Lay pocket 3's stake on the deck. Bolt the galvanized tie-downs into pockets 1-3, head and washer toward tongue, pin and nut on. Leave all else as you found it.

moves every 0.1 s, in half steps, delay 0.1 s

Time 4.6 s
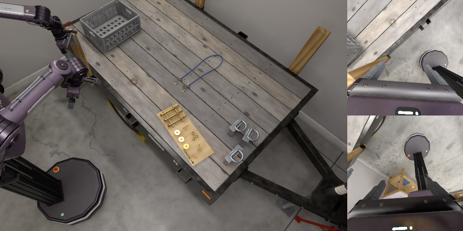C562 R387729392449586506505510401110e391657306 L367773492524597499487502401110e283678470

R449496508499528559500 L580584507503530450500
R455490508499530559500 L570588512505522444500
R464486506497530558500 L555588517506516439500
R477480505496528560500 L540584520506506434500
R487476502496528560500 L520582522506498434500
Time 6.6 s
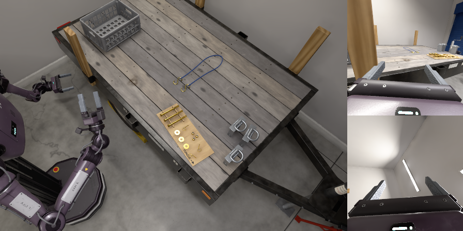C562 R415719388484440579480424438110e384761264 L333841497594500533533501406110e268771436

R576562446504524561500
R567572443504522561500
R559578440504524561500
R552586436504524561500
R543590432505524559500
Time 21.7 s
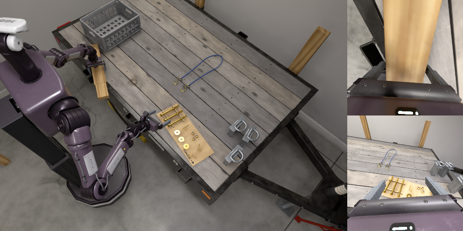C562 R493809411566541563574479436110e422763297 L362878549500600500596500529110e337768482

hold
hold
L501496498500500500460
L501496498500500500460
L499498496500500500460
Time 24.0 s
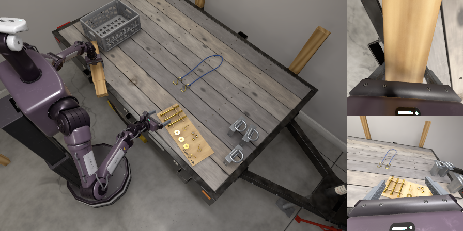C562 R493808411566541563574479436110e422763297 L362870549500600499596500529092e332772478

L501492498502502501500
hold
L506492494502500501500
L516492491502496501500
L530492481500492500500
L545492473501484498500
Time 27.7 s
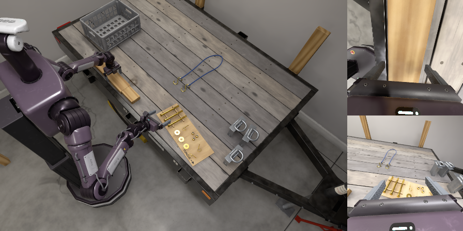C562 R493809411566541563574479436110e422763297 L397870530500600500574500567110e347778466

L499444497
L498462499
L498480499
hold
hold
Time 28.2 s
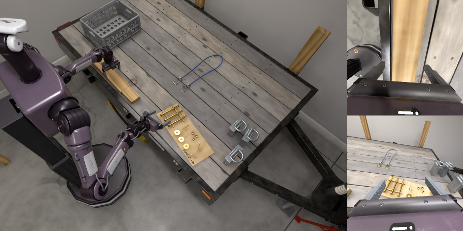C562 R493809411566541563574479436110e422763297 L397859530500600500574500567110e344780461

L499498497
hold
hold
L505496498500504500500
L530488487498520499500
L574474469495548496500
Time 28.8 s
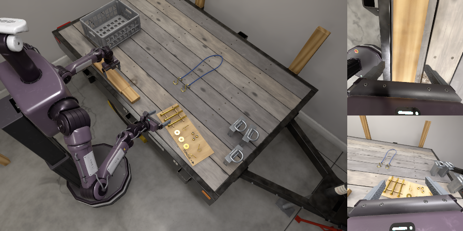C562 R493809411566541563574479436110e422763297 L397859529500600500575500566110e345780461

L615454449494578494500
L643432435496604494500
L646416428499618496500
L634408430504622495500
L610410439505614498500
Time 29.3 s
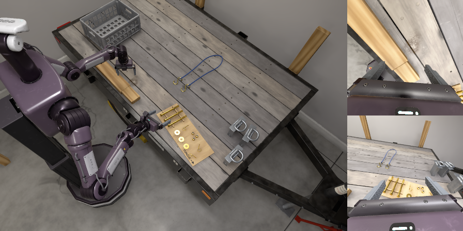C562 R493809411566541563574479436110e422763297 L430844515502600495600498492110e361774465

L582420452506592500500
L551444469506564500500
L522472484504532501500
L504490495500508500500
hold
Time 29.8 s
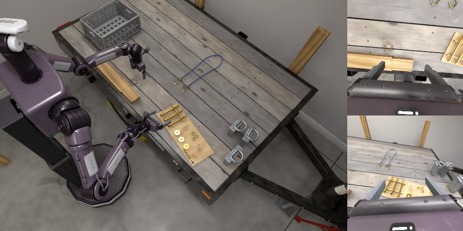C562 R493809411566541563574479436110e422763297 L450827504499600500567501426110e374765466

hold
hold
hold
hold
L493500502
hold
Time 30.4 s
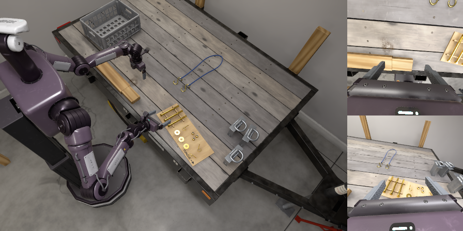C562 R493809411566541563574479436110e422763297 L450827504500600500567500426110e374765466

hold
hold
B500499500
B501496500
B503491500
B505486500
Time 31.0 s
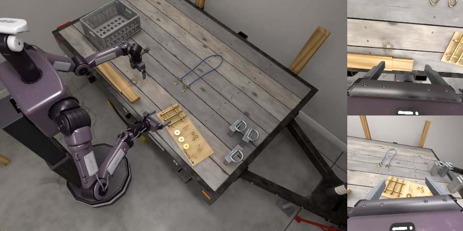C562 R493808411566541563574479436110e422763296 L450827504500600500567500426110e375765466

L501498496 B507481501
B508477501
B509473500
B511468500
B512464501
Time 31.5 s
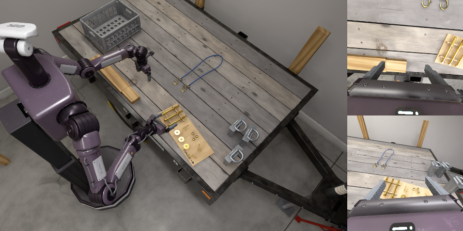C562 R504809405566541563574479436110e433763291 L461827499500600500567500426110e385765460

B513461501
B515457501
B516453501
B517450501
B518447501
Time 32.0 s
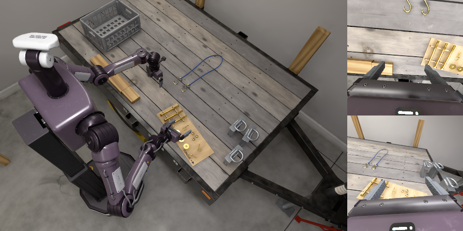C562 R525808394566541563574479436110e454763279 L481827487500600500567500426110e406765448

B519445501
B519443501
B520441501
B520439501
B521438501
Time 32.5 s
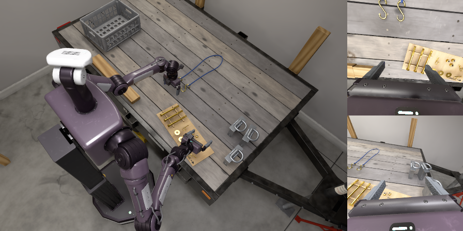C562 R553809378566541563574479436110e483763263 L509827471500600500568500426110e434765432

B521438502
B522438502
B522437501
B521437501
B521438501
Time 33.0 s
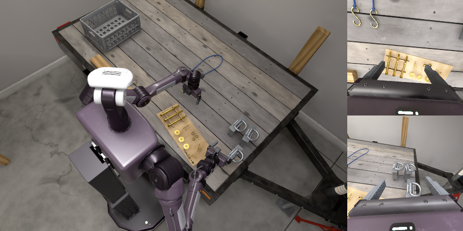C562 R586809361565541564575479437110e516763245 L541827453500600500568500427110e466765414

B521439501
B520441501
B519442502
B519444502
B518447501
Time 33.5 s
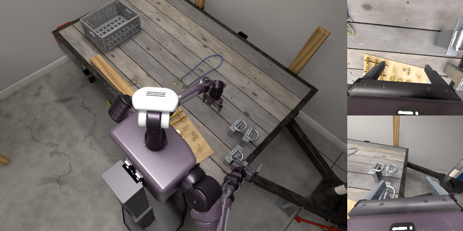C562 R617809344565541564575479437110e548763228 L572827436500600500568500427110e497765397

B517450500
B516453501
B515456501
B514459501
B513463501
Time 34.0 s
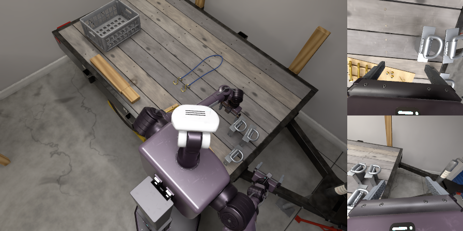C562 R643809330565541564575479437110e574763215 L597827423500600500569500427110e522765383

B511468501
B509472500
B508476500
B507481501
B505486501
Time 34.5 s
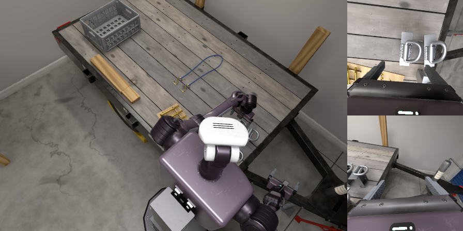C562 R659809322565541565575479437110e590763206 L613827414500600500569500427110e538765374

B503490500
B502495500
hold
hold
hold
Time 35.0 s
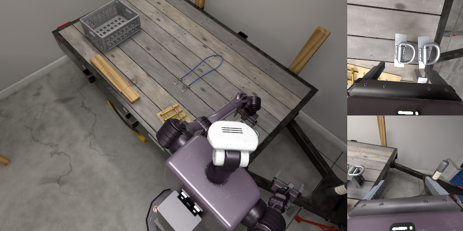C562 R663809320565541565575479438110e595763204 L618827412500600500569500428110e542765372

hold
hold
L498498499500500500460
L496498501500500500460
L496498501500500500460
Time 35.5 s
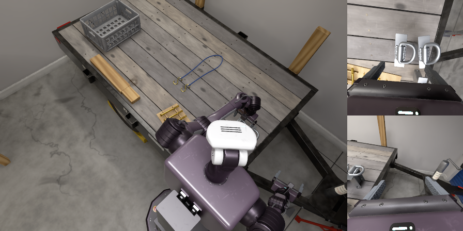C562 R663809320565541565575479438110e595763204 L617827412500600500569500427110e543765372

hold
L496498499500500500460
L496498499500500500473
hold
hold
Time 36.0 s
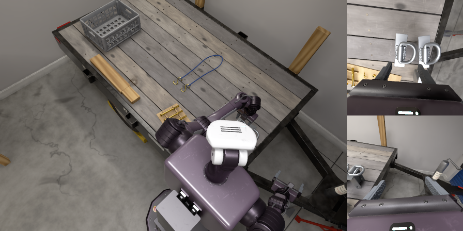C562 R663809320565541565575479438110e595763204 L617827412499600500569500427070e543765372

hold
hold
L496500501
L496506505
L497514509
L495528520501502498500
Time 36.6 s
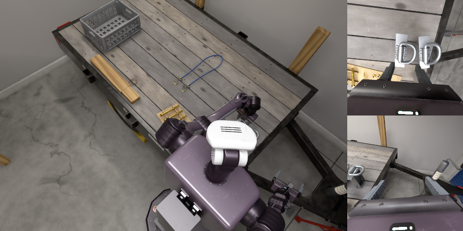C562 R663809320565541565575479438110e595763204 L617828413499600500569500427056e543764372

L495542526501504498500
L495546521
L495544513500502500500
L495540507
L495532502
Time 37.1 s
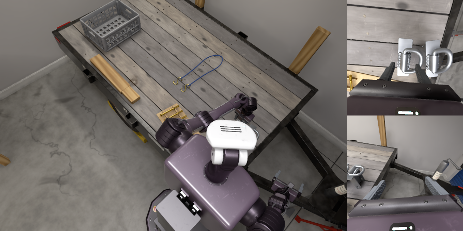C562 R663809320565541565575479438110e595763204 L617839418499600500567500426056e544760378

L496524499
L497518497
L497508497
hold
hold
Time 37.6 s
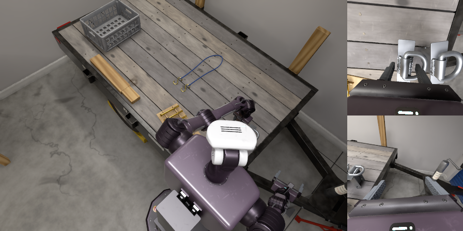C562 R663809320565541565575479438110e595763204 L617846418499600500567500426056e546758378

L496498499
hold
L496498499501500498460
L496498499501500498460
L496498499500500500460
hold
L497496497500500500460
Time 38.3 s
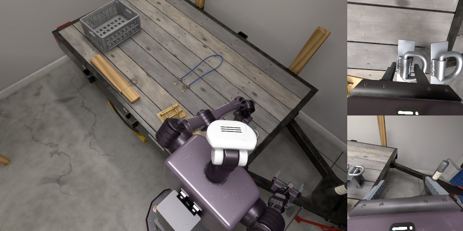C562 R663809320565541565575479438110e595763204 L617846419500600500567500426042e545758378

L497498497500500500490
L493502495498500499490
L493496495498500499490
L496484494500500500490
L495468496500500500474
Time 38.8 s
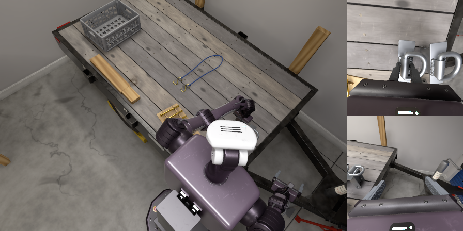C562 R663809320565541565575479438110e595763204 L617845419500600500567500426026e544759378

L494464498
L496472499
L496486499
hold
hold
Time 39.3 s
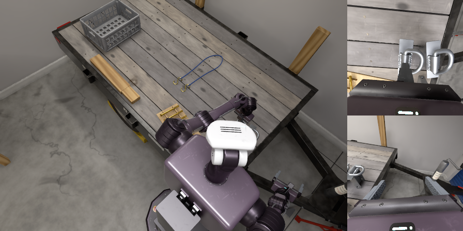C562 R663809320565541565575479438110e595763204 L617838418500600500567500426000e543760378

hold
L496498499500500500540
L496498499500500500540
L496498499500500500540
L496498499500500500540
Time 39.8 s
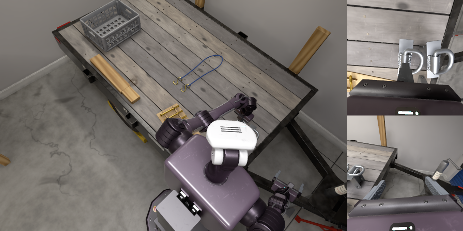C562 R663809320565541565575479438110e595763204 L617838418500600500567500426000e543760378

L496498499500500500540
L496496499501500498540
L496496499501500498527
hold
hold
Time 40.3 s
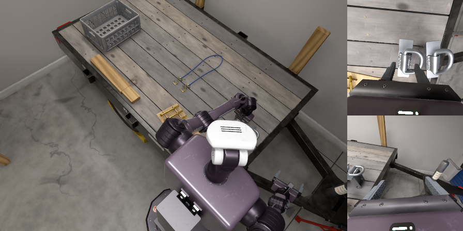C562 R663809320565541565575479438110e595763204 L617838418500600500567500426056e543761377

L498490499
L496478499
L494460500
L494450500
L496456499
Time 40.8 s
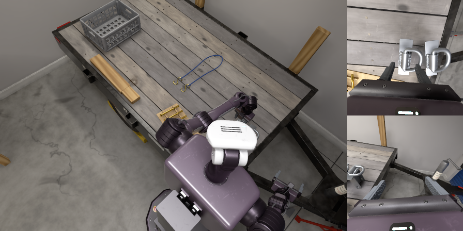C562 R663809320565541565575479438110e595763204 L616834418500600500567500426056e542762377

L496472499499500502500
L496486499
hold
hold
hold
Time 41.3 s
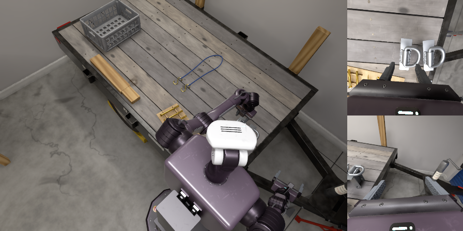C562 R663809320565541565575479438110e595763204 L616827419500600500567500426056e543762376

L496506499
L496518499
L498532499500502500500
L498544499
L497546501
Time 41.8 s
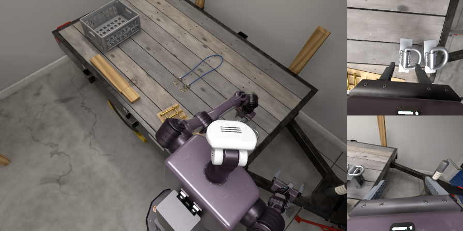C562 R663809320565541565575479438110e595763204 L617833418499600500567500425056e543761377

L497544501
L496538501501500498500
L496532499
L496524499
L496516499
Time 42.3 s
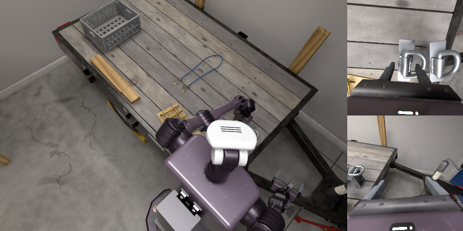C562 R663809320565541565575479438110e595763204 L617845419500600500567500425056e545759378

L496508499
hold
hold
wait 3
L496498499500500500460
L496498499500500500460
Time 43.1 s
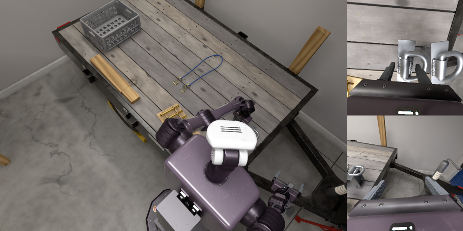C562 R663809320565541565575479438110e595763204 L617846419500600500567500425056e545758378

L497496497500500500460
hold
L496498499500500500460
L496498499498500499463
L495504496498500499500
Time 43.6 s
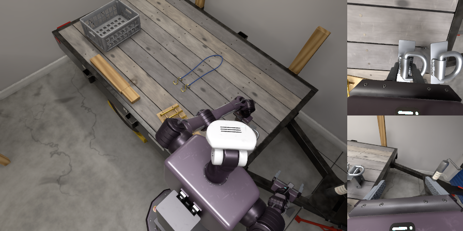C562 R663808320565540565575479438110e595763204 L617845419500600500567500425024e545758378

L493506495
L493502495
L493496495
L493484495
L493470495
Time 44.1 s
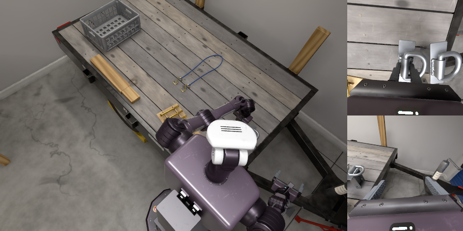C562 R663809320565541565575479438110e595763204 L616845419500600499567500426024e544759378

L496458499
L499458502
L498464499
L498476499
hold
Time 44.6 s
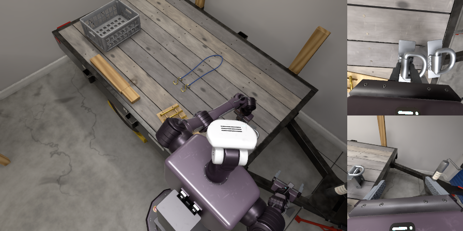C562 R663809320565541565575479438110e595763204 L616839418500600499567500426024e543761377

hold
hold
hold
hold
L497488497
L497488497
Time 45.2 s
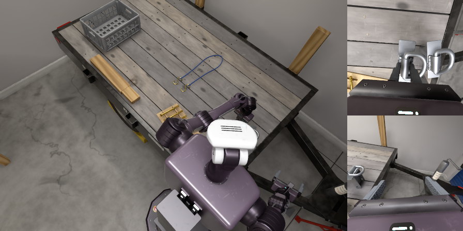C562 R663809320565541565575479438110e595763204 L616839419500600500567500425024e543761377

hold
hold
L497484497
L498470495
L498452495
L496450499
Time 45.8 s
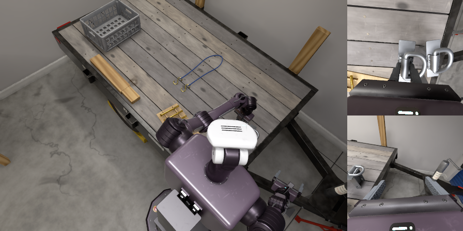C562 R663809320565541565575479438110e595763204 L616837418500600499567500425024e542762377

L496466501
hold
L496490499
hold
hold
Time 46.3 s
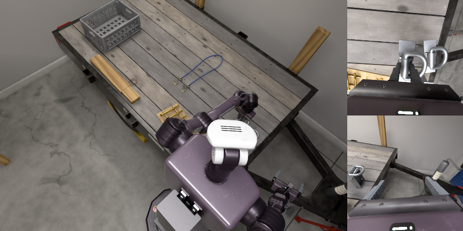C562 R663809320565541565575479438110e595763204 L616831418500600499567500425024e542762376

B498502500
B493508500
B486517499
L490488499 B479525499
B473532499
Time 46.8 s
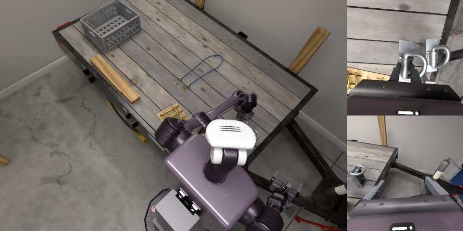C562 R660809320565541565575480438110e590763204 L613831419500600500567500425024e537763376

B468537499
B463542499
B461546499
B459549499
B458549498
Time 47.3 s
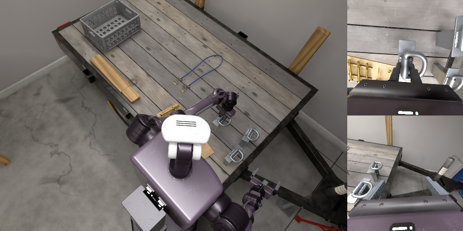C562 R630809323565541564575479437110e561763207 L584831422500600500566500425024e509763380

B458548498
B460547499
B463544499
B467540499
B471534499
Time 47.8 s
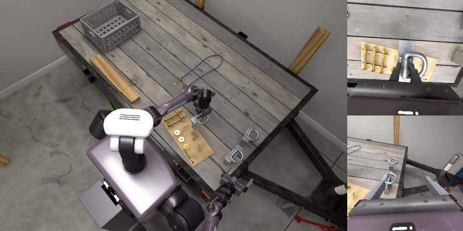C562 R595808327565540564575479437110e526763211 L549831425500600499566500425024e475762384

B476528499
B483520499
B489512500
B496505500
hold
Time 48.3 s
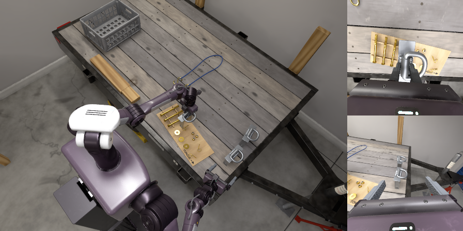C562 R577808329566541564574479437110e508763213 L531831428500600499566499425024e458762386

hold
hold
hold
hold
hold
